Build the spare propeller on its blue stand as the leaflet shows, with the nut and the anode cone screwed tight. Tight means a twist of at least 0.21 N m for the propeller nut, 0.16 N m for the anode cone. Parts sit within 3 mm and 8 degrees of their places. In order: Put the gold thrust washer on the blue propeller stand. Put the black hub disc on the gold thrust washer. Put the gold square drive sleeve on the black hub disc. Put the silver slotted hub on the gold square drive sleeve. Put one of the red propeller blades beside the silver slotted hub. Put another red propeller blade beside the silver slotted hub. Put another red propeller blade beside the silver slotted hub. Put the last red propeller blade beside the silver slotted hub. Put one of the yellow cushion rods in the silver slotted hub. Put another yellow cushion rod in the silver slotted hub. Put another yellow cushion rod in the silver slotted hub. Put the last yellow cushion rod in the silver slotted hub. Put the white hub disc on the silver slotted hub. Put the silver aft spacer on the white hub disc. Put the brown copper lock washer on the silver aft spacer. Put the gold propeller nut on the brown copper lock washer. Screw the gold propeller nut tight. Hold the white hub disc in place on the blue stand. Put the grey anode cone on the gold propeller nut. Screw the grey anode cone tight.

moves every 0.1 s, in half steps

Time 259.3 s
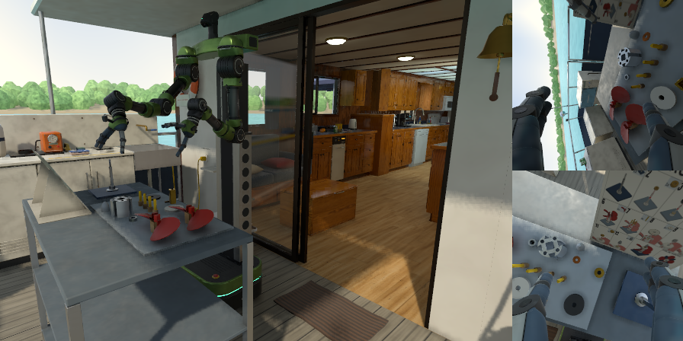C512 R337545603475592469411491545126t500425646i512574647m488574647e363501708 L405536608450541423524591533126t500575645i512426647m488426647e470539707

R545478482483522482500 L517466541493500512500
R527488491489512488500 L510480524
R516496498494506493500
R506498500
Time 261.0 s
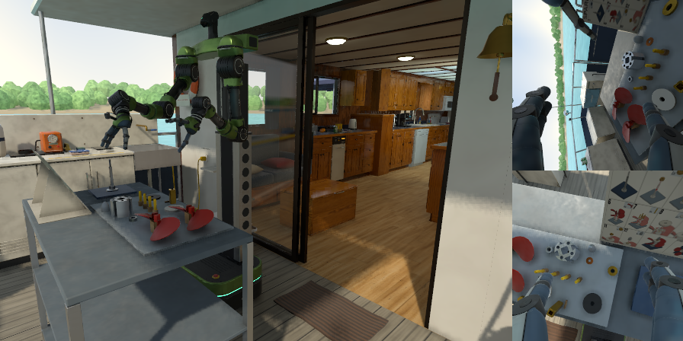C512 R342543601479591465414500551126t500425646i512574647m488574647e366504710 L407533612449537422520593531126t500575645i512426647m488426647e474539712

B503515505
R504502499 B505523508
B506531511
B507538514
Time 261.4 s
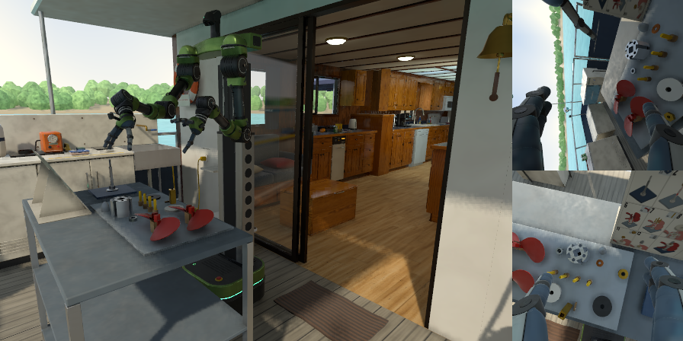C512 R351543590480591465413500549126t500425646i512574647m488574647e371504702 L416533602451537421520593531126t500575645i512426647m488426647e479539706

B508544516
B509549517
B510554519
B511559521
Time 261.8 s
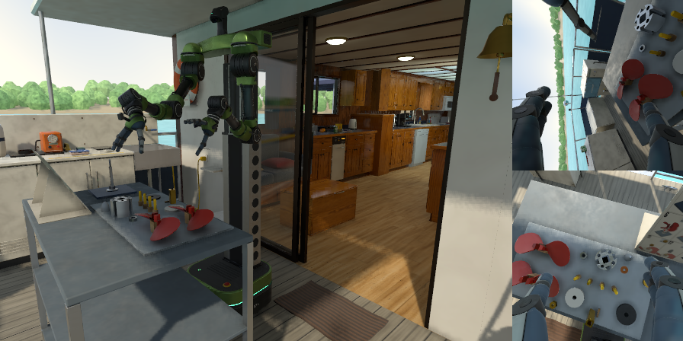C512 R372543568482591464411500545126t500425646i512574647m488574647e385504682 L436533584455537419518593532126t500575645i512426647m488426647e493539691

L504502499 B511563523
B511565524
B512566524
B512567524
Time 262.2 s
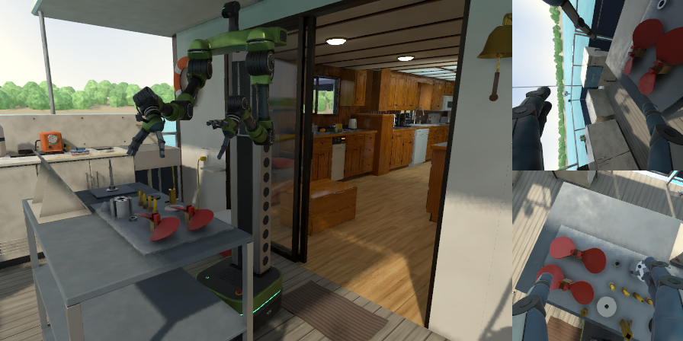C512 R400543541484591463408500539126t500425646i512574647m488574647e405504656 L464533561460537416516593533126t500575645i512426647m488426647e512539673

B512567524
B511566524
B511564523
B511561522
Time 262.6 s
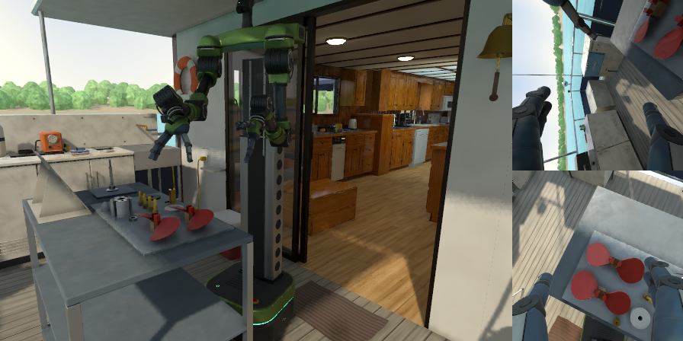C512 R430543516487591462405500532126t500425646i512574647m488574647e428504631 L492533541466537413513593534126t500575645i512426647m488426647e533539655

B511557520
B510552519
B508546517
B507540515
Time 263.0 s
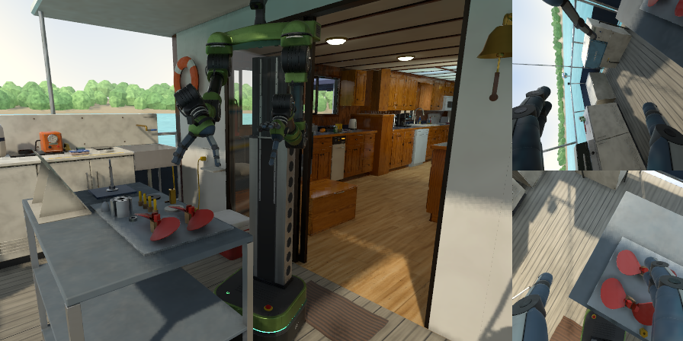C512 R455543498489592461404500527126t500425646i512574647m488574647e447504612 L515533526471537412512593535126t500575645i512426647m488426647e551539642

B506533512
B505526509
B504519507
B502511504
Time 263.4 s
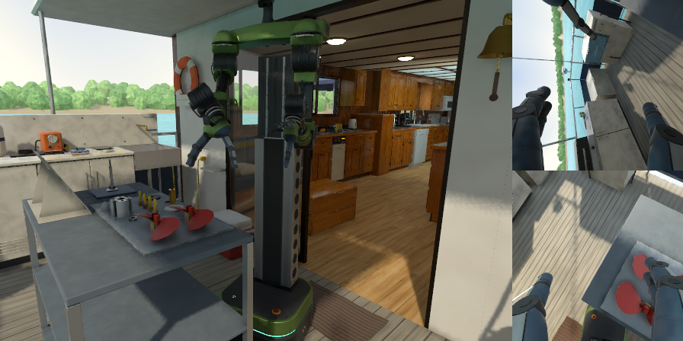C512 R466543491489591461403499525126t500425646i512574647m488574647e457504603 L526533520473537411511593535126t500575645i512426647m488426647e561539635

hold
hold
hold
hold
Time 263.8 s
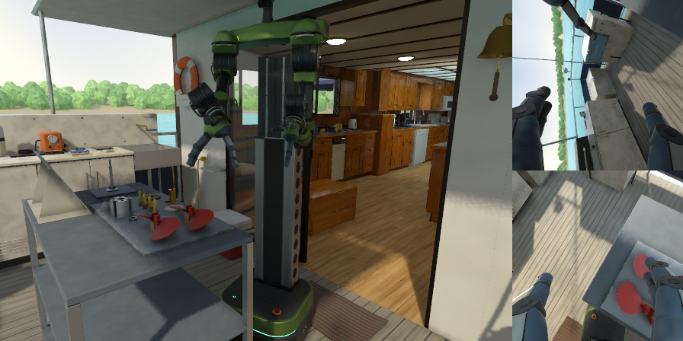C512 R467543491490591461403500525126t500425646i512574647m488574647e458504602 L526533520473537411511593535126t500575645i512426647m488426647e561539635

hold
hold
hold
hold
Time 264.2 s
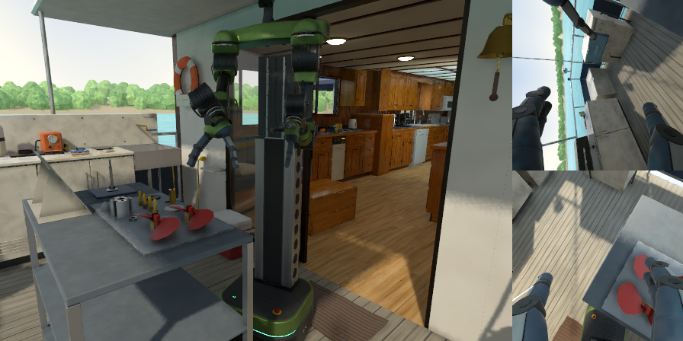C512 R467543490490591461403500525126t500425646i512574647m488574647e458504602 L527533519473537411511593535126t500575645i512426647m488426647e561539635

R489498513500502500500t500502500i500498500m500498500
R476498527502506500500t500511500i500489500m500489500
R447504553504512499500t500512500i500488500m500488500
R420514576508518498500t500511500i500489500m500489500
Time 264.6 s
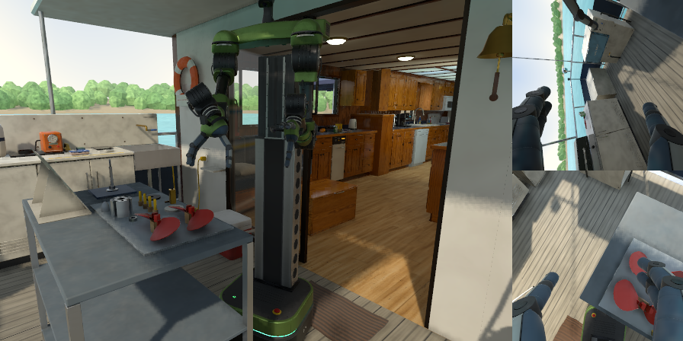C512 R462543495489592462404500528110t500436646i512563647m488563647e457507604 L527533519473537411511593535126t500575645i512426647m488426647e561539635

R397526596510524498500t500510499i500490499m500490499
R385534608509526496500t500511500i500489500m500489500
R381540615509530496500t500511500i500489500m500489500
R381544615509530496500t500512500i500488500m500488500
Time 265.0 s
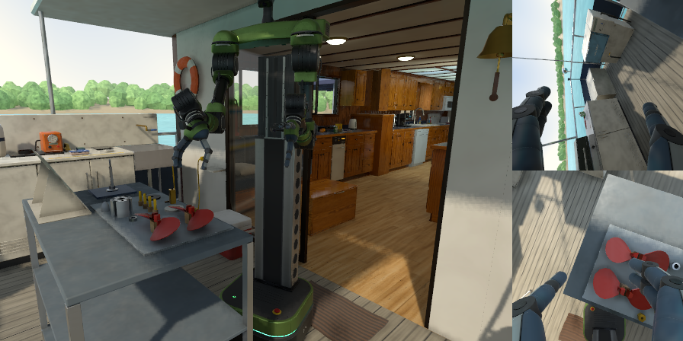C512 R443549512486594469409500542086t500448646i512551647m488551647e451518616 L527533520473537411511593535126t500575645i512426647m488426647e561539635

R381546615511532495500t500511500i500489500m500489500
R382546612511532495500t500511500i500489500m500489500
R382546612511534495500t500511500i500488500m500488500
R382546612509536496500t500504500i500497500m500497500
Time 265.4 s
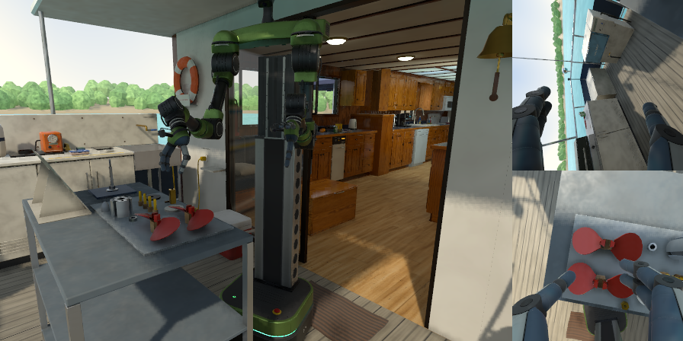C512 R423556530484596477419500558060t500461646i512537647m488537647e446526629 L527533520473537411511593535126t500575645i512426647m488426647e561539635

R380548613509536494500t500514498i500489499m500489499
R382550612509538494500t500501500i500499500m500499500
R382550611509538494500t500512498i500490499m500490499
R383550610509540494500t500498500i500501500m500501500
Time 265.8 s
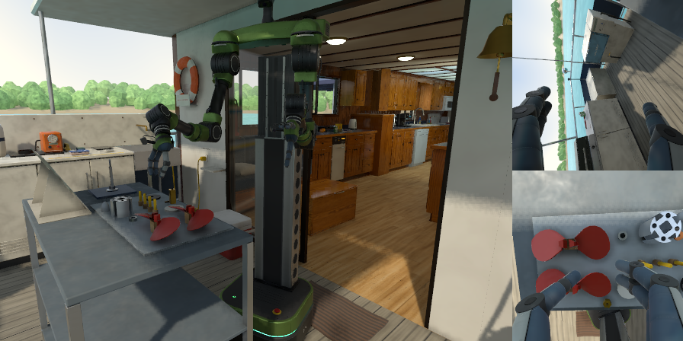C512 R403564548484598485433500574045t500469645i512531646m488531646e442531641 L527533520473537411511593535126t500575645i512426647m488426647e561539635

R383550610506540492500t500498500i500501500m500501500
R383550610506540492500i500503500
R383552610506540492500
R382552611506540492500
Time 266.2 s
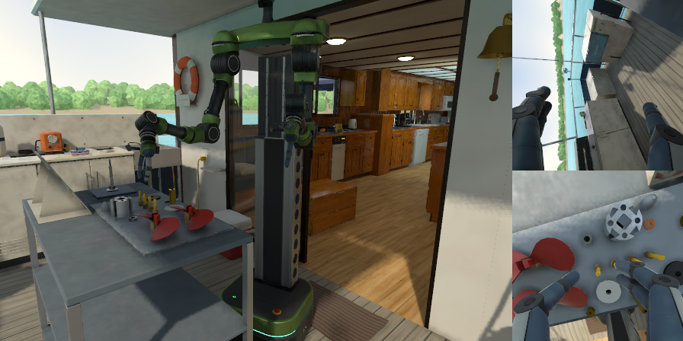C512 R384572565486599492451500587051t500465645i512533646m488533646e439533649 L527533520473537411511593535126t500575645i512426647m488426647e561539635

R383554610506540492500
R383554610504542491500
R383554610504542491500
R383554610504542491500
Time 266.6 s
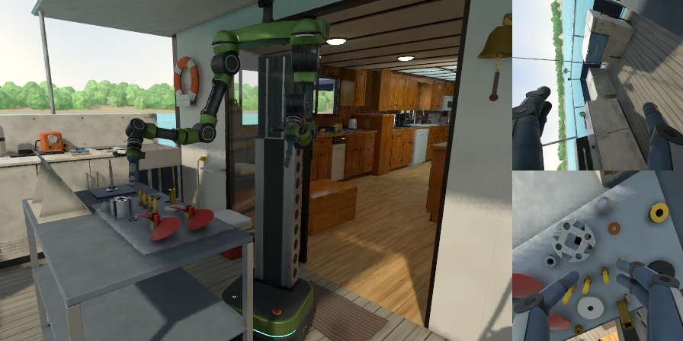C512 R364581583491600497473500596051t500465645i512534646m488534646e434533653 L527533520473537411511593535126t500575645i512426647m488426647e561539635

R383556610504540491500
R385558608502540491500
R388558605502538493500
R396558601500536494500
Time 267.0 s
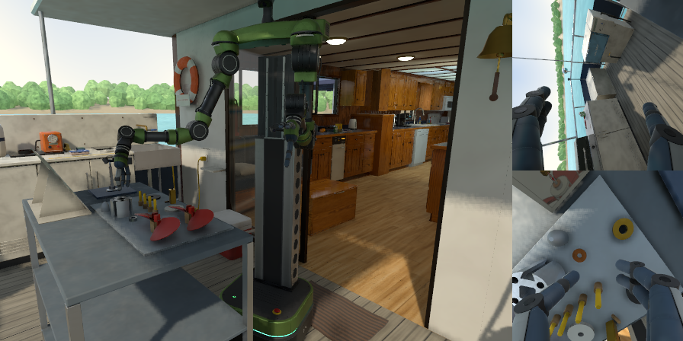C512 R345590600496600500495500600051t500465645i512534646m488534646e424530656 L527533520473537411511593535126t500575645i512426647m488426647e561539635

R409552587500530494500
R428546572500524494500
R449536550501516498500
R469528533502510500500
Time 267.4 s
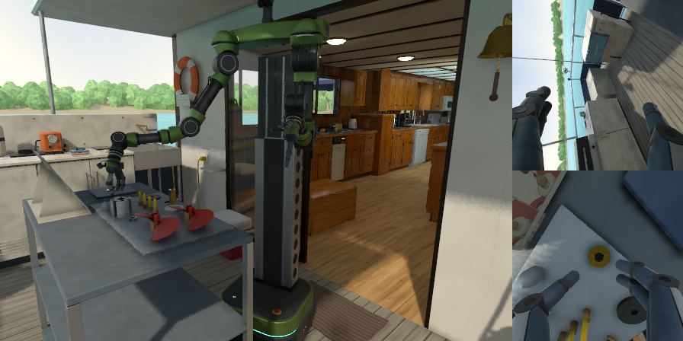C512 R334597611500600501508499600051t500465645i512534646m488534646e414525658 L526533520473537411511593535126t500575645i512426647m488426647e561539635

R486518516500506500500
hold
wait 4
R502500500
R501500498
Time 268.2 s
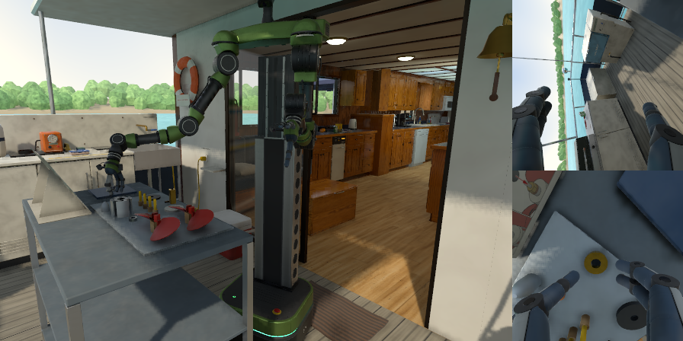C512 R332599612500600501510499599051t500465645i512534646m488534646e413524658 L526533520473537411511593535126t500575645i512426647m488426647e561539635

hold
hold
R502500500
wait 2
R502510501
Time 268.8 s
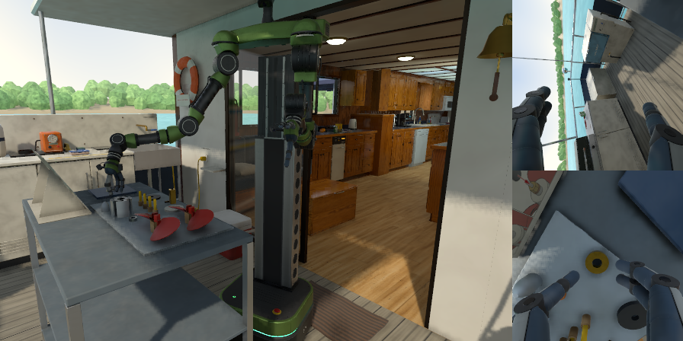C512 R332599612500600501510499599051t500465645i512534646m488534646e413524658 L526533520473537411511593535126t500575645i512426647m488426647e561539635

R502520500
R502532500
R501540498
R502540500
